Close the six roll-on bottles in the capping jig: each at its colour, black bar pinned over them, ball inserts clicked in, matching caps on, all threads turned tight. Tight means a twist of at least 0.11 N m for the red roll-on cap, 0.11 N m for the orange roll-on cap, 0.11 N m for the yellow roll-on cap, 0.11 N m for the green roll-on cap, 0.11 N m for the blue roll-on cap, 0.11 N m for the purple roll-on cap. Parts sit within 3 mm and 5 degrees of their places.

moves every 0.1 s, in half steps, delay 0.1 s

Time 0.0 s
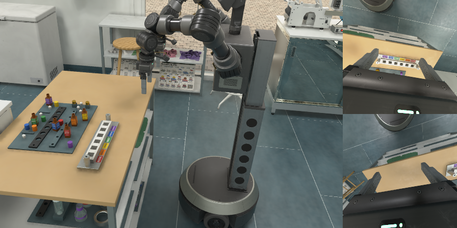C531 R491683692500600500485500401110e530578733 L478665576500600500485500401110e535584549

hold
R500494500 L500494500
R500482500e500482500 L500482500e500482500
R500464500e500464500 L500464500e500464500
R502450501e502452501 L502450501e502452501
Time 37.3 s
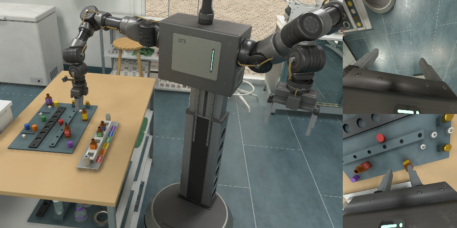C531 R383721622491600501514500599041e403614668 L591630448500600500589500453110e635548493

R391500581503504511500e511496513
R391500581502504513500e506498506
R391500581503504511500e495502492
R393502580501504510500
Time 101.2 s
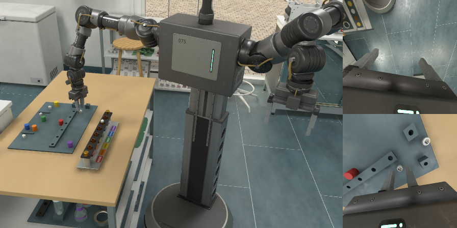C531 R379739643500600500542500591029e398612660 L591630448500600500589500453110e635548493

R500514500
R502504501
hold
R501498498500500500479
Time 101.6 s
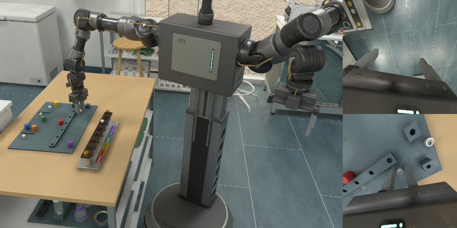C531 R379742644500600500542500591029e397614658 L591630448500600500589500453110e635548493

hold
hold
hold
hold
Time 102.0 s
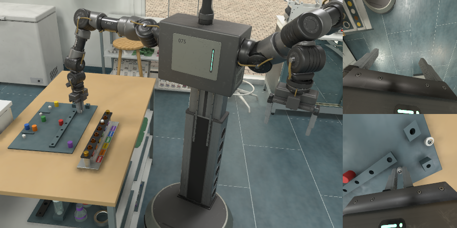C531 R380742643500600500542500591015e397614658 L591630448500600500589500453110e635548493

hold
R500488500
R503474499
R518458485
R539452467
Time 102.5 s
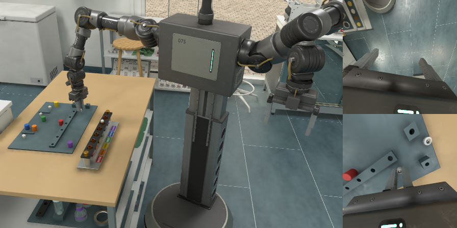C531 R380739643500600500542500591015e398612660 L590630448500600500589500453110e635548493

R563452447e518478528
R581458433e513490517
R589462421
R593464421
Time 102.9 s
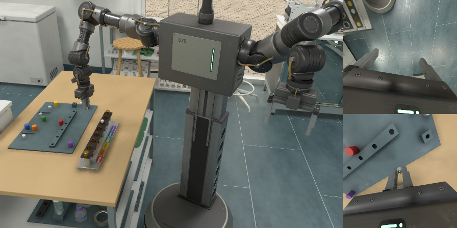C531 R393729632499600500542500591015e401608665 L591630448500600500589500453110e635548492

R592466418
R591468420
R583472426
R572478436
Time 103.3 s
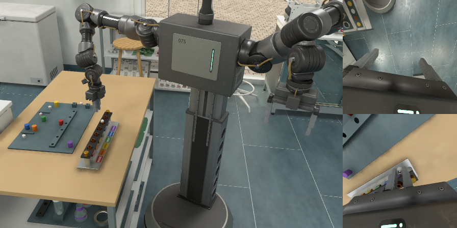C531 R412722615500600500542500591015e399610660 L591630448500600500589500453110e635548493

R554492454
R535502470
R518506485
hold
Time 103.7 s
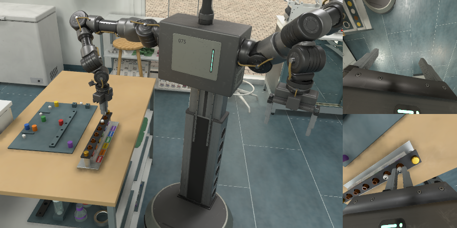C531 R422721607500600500542500591015e393617651 L591630448500600500589500453110e635548493

hold
hold
hold
hold
hold
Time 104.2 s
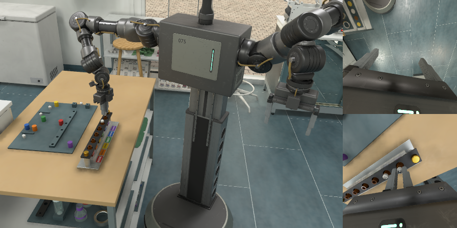C531 R422721606500600500542500591015e393618650 L591630448500600500589500453110e635548493

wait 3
R501502498
R501506498
R500510500
R500512500
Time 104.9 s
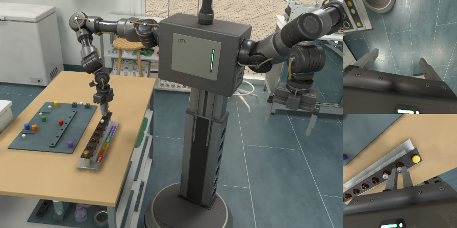C531 R422722606500600500542500591015e393618649 L591630448500600500589500453110e635548493

R502512501
R502512501
R500512500
R500512500
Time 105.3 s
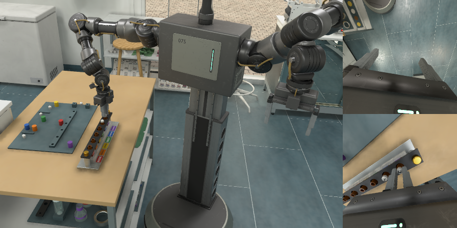C531 R422724606500600500542500591015e392619649 L591630448500600500589500453110e635548493

R500512500
R500516500
R498522499
R497524501
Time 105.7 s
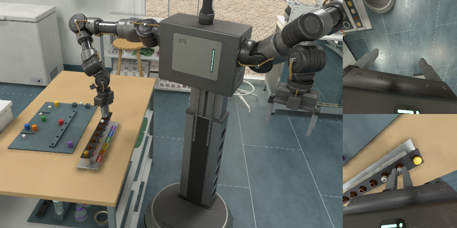C531 R422725606500600500542500591015e392620648 L591630448500600500589500453110e635548493

R497526501
R497502501
hold
hold
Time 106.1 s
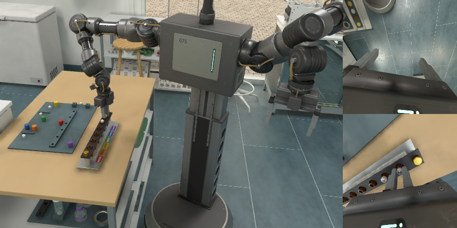C531 R423725606500600500542500591015e392620648 L592630448500600500589500453110e635549493

hold
hold
hold
R500502500500500500510
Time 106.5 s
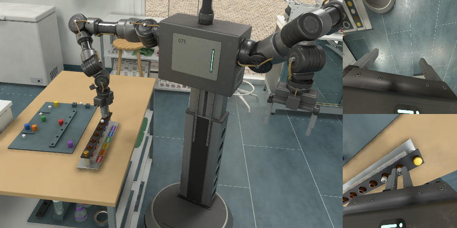C531 R422725606500600500542500591015e392620648 L591630448500600500589500453110e635548493

hold
hold
hold
R500496500
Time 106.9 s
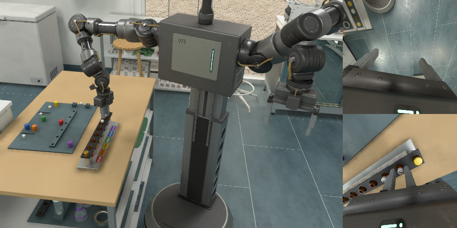C531 R422726606500600500542500591025e392620648 L591630448500600500589500453110e635548493

R500480500
R494468506
R480470525
R462484550500498500500
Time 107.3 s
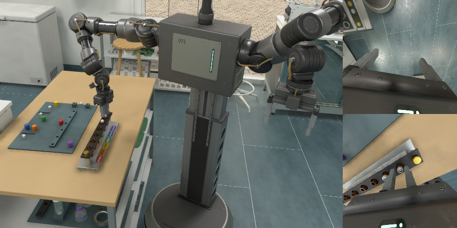C531 R422722607500600500542500591025e393618650 L591630448500600500589500453110e635548493

R440504578500496500500
R424518597500496500504
R416524606500496500500
R414526607499494502500e534464544
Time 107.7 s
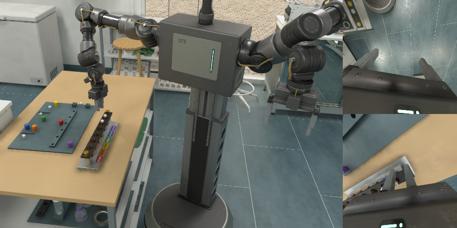C531 R411722620500600501540499591025e400607662 L591630448500600500588500453110e635548493

R415526605499494502500e527478533
R416526603499494502500
R418526607500494500500
R417526604500494500500
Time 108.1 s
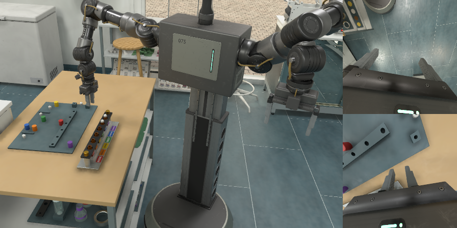C531 R394728642500600500537500593029e405602668 L591630448500600500589500453110e635549493

R423528596
R434530581501496503500
R457528555
R477524530
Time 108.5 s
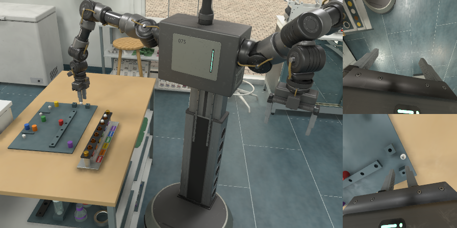C531 R378733662500600500534500594029e403605666 L591630448500600500589500453110e635549493

R491514511500500500500
R498504503
hold
hold
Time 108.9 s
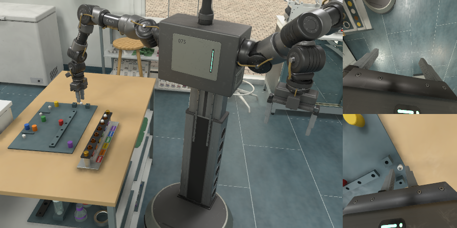C531 R375737666500600500533500594029e401609664 L591630448500600500589500453110e635549493

R500512500
R500524500
R500528500
R500524500
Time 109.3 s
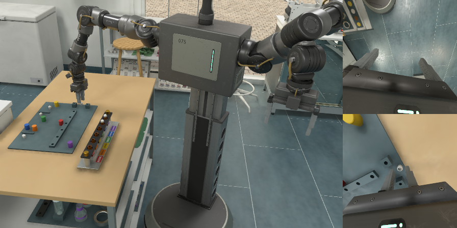C531 R375739666500600500533500594029e400610662 L591630448500600500589500453110e635549493

hold
hold
hold
R501500498500500500479
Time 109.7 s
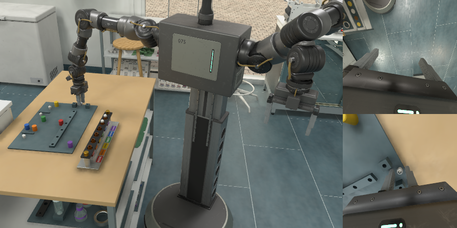C531 R375742666500600500533500594029e398613660 L591630448500600500589500453110e635549493

hold
hold
hold
hold
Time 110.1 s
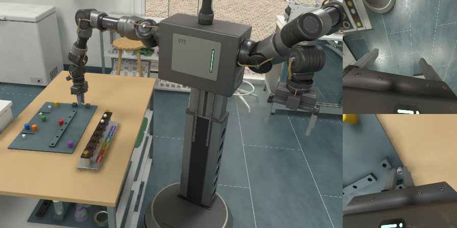C531 R375742666500600500533500594015e398613660 L591630448500600500589500453110e635549493

hold
hold
hold
R500488500
R502474497
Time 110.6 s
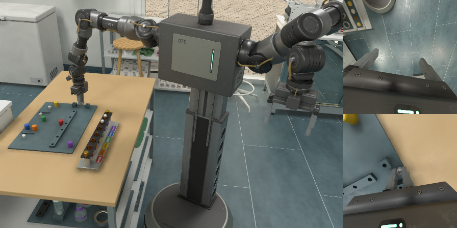C531 R375742666500600500533500594014e398613660 L591630448500600500589500453110e635549493

R512460481
R524456456
R539460425
R551468402
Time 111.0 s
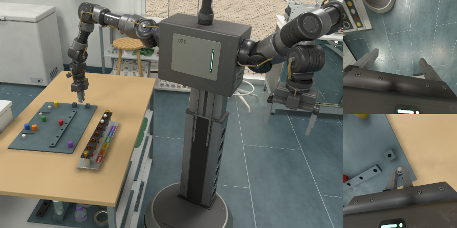C531 R378734660499600500533500594014e402607665 L591630448500600500589500453110e635549493

R558474390
R559478388
R557478387
R557478387
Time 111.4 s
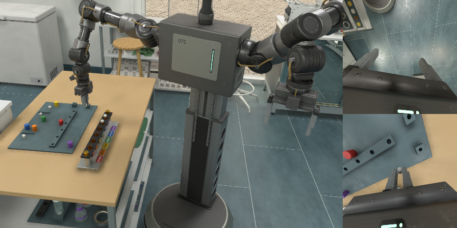C531 R390729638499600500533500594014e402604665 L591630448500600500589500453110e635549493

R559478388
R559478388
R558478386
R558478386
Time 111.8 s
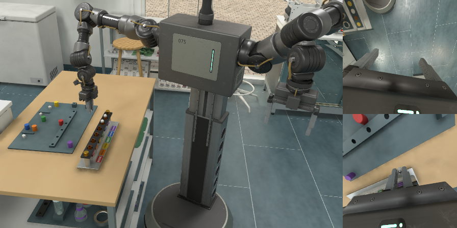C531 R402724615499600500533501594014e398609660 L591630448500600500589500453110e635549493

R560478387
R558480390
R553484399e468558391
R544492412e474544393
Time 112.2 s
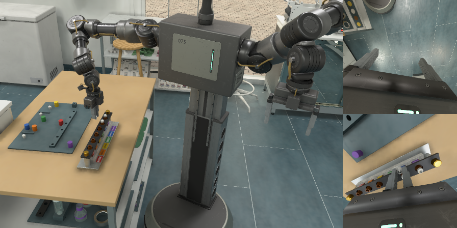C531 R413720592500600500533501594014e391621644 L591630448500600500589500453110e635549493

R533504435
R521514461
R509512485
hold
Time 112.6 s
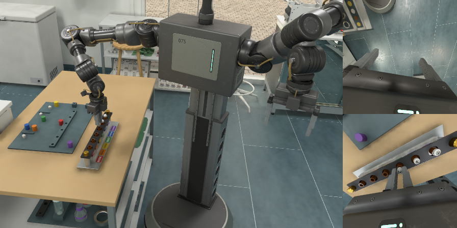C531 R419721580500600500533500594014e387628627 L591630448500600500588500453110e635548493

hold
R502500501
hold
hold
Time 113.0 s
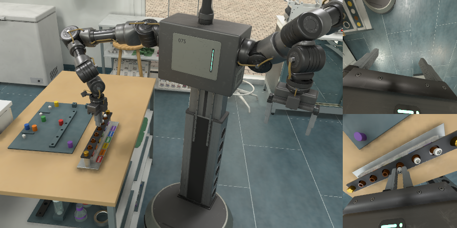C531 R420721581500600500533500594014e387629626 L591630448500600500589500453110e635548493

hold
hold
hold
hold
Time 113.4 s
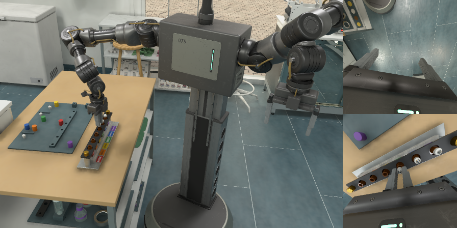C531 R420721581500600500533500594014e387629626 L591630448500600500589500453110e635548493

R500502500
R500506500
R500510500
R500512500
R500512500
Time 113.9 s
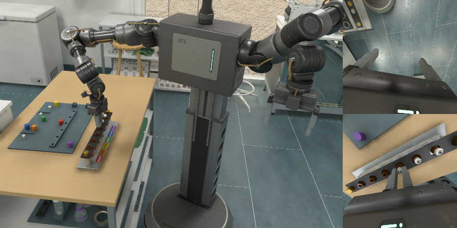C531 R420722580500600500533500594014e387630626 L591630448500600500589500453110e635548493

R500512500
R500512500
R500512500
R500512500
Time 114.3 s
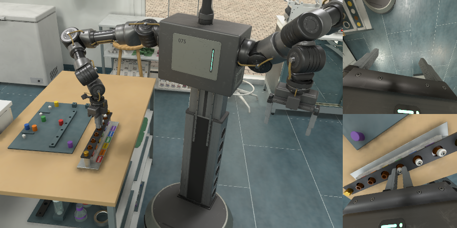C531 R419725580500600500533500594014e387631625 L591630448500600500589500453110e635548493

R500516500
R500522500
R500524500
R499528502
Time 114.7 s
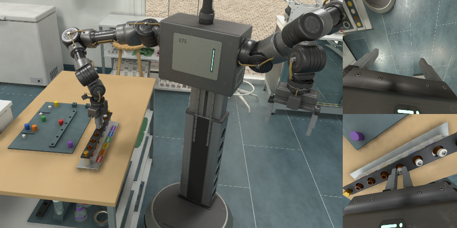C531 R420725580499600500533500594015e387631625 L591630448500600500589500453110e635548493

R498502499
hold
hold
hold
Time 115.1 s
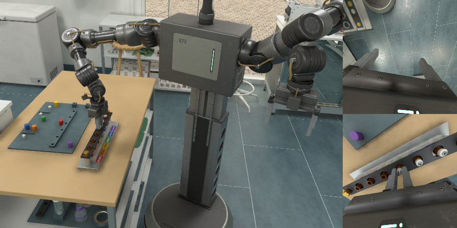C531 R420725580500600500533500594015e387631625 L591630448500600500589500453110e635549493

hold
hold
R500500500
hold
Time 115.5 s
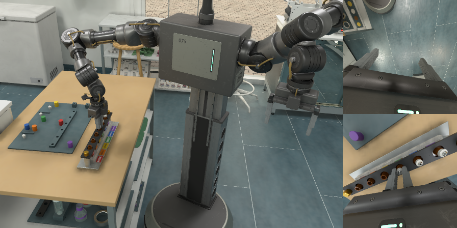C531 R420725580500600500533500594015e387631625 L591630448500600500589500453110e635548493

hold
hold
R500500500500500500510
hold
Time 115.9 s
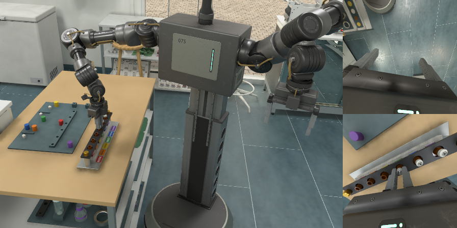C531 R420725580500600500533500594015e387631625 L591630448500600500589500453110e635548493

hold
hold
R500498500
R500486500
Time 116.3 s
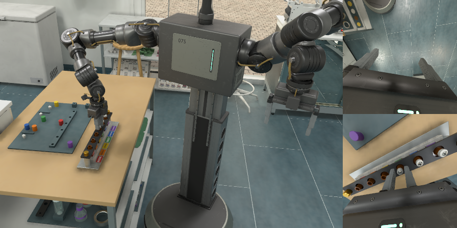C531 R419726580500600500533500594025e387631625 L591630448500600500589500453110e635548493

R499470502
R483462516
R462462531
R437470553
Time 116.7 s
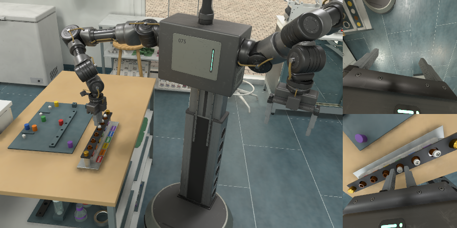C531 R417720582500600500533500594025e387628628 L591630448500600500589500453110e635548493

R415480570500500500504
R403488581
R399490584
R400492582
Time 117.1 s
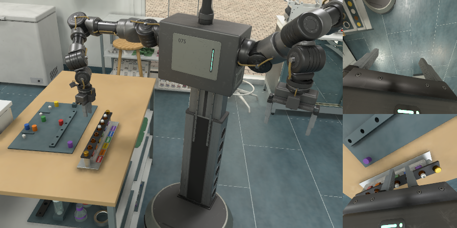C531 R400716597500600500533500594028e391618646 L591630448500600500588500453110e635548493

R399492581
R400492582
R399490584e522482537
R399490584
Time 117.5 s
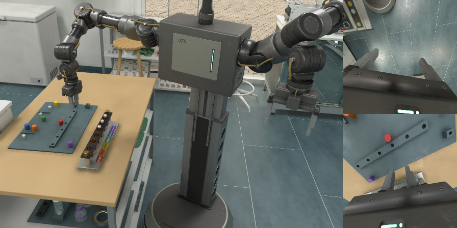C531 R380714613500600500533500594029e397609658 L591630448500600500589500453110e635548493

R399490581
R400492582
R400492582
R400492582
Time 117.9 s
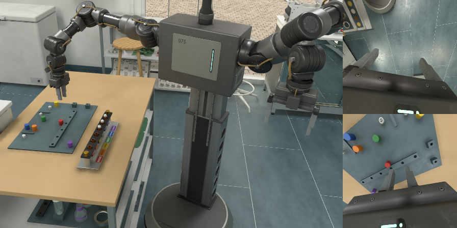C531 R359712630500600500533500594029e399607661 L591630448500600500589500453110e635549493

R401492580
R409494571
R420500566
R441506546
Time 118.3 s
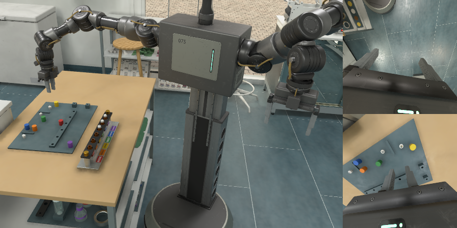C531 R340711646500600499533501594029e396611655 L591630448500600500589500453110e635549493

R462514531
R480512514
hold
hold
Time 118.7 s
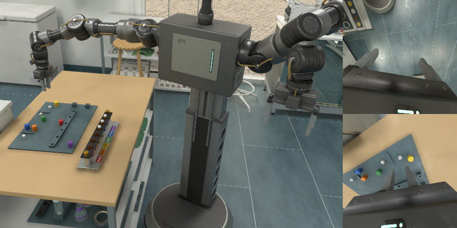C531 R333713652500600500533500594029e391620646 L590630448500600500589500453110e635549493

hold
R502502501 L500502500
R500512500e501508503 L500512500e501512498
R500528500e500524500 L500528500e500528500
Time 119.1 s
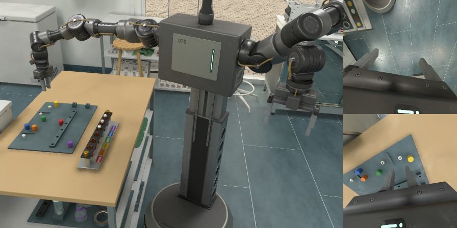C531 R333713652500600500533500594029e391620645 L591630448500600500589500453110e635549493

R499544497e500542500 L500544500e501542498
R501554498e499550497 L500554500e502548497
R502554501e499548497 L500554500e502548497
R500546500e500544500 L500548500e501546498
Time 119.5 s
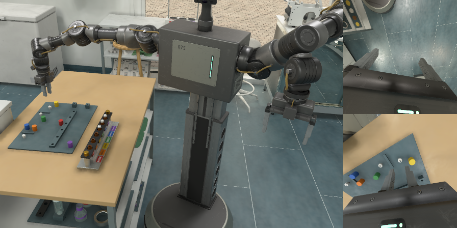C531 R333722652500600500533500594029e391628645 L591639448500600500589500453110e635556492

R500542500e501542503 L500542500e500544500
R500540500e501542503 L502540501e499542502
R500542500e500544500 L502542501e499544502
R500540500e500544500 L500540500e499544502
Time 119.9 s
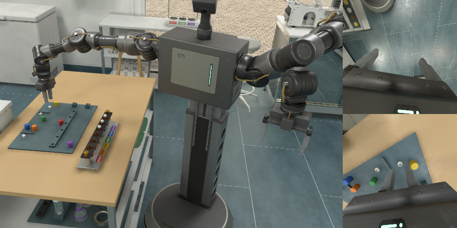C531 R333731652500600500533500594029e391637645 L591648448500600500589500453110e635565492

R500532500e501538503 L500532500e498538503
R500516500e501522503 L500516500e498520503
hold
hold
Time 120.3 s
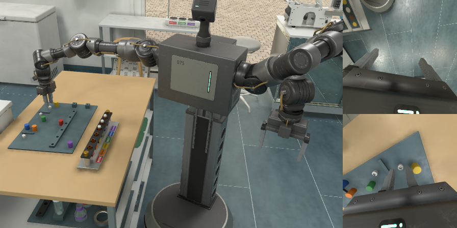C531 R333737651500600500533500594029e391644645 L591654448500600500588500453110e635573493

hold
hold
hold
hold
